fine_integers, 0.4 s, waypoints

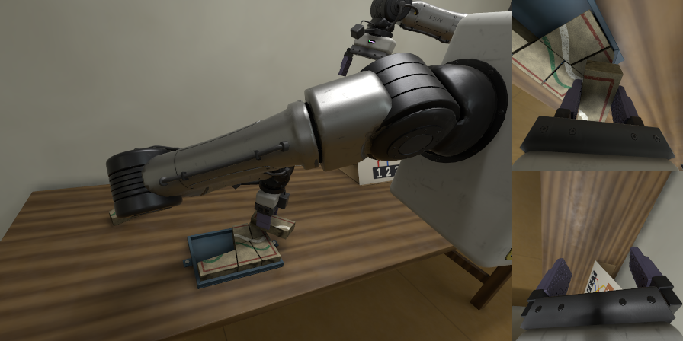R 444 23 467, 2 15 -99, 79 60 11, 94. L 312 282 83, 0 0 -100, 82 -58 0, 49. Base. Camera -229 476 536, 85 -23 -47, -20 -97 10
44432,2324,46657,-13608,-27652,-2258,9400,31193,28186,8316,-27872,-14441,6,4852,0,0,0

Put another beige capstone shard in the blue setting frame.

44457,2324,46665,-13611,-27656,-2244,9400,30836,39571,7968,-23427,-20902,16,3886,1,-22,0
